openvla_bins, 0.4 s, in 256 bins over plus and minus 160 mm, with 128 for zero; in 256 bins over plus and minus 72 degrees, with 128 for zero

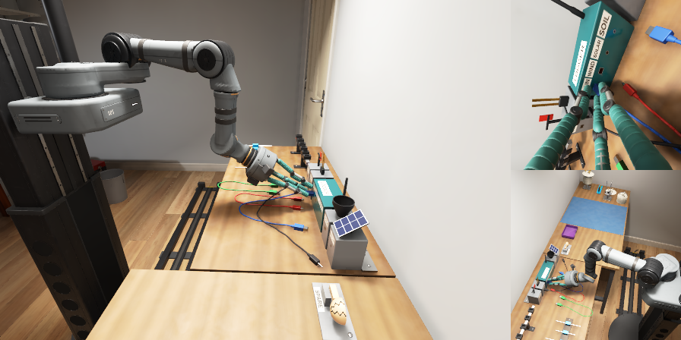R 163 62 792, 86 48 17, -30 75 -59, 19. Base. Camera 457, -1 -91 -42

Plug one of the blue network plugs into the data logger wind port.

124 129 128 128 128 128 0 128 128 128
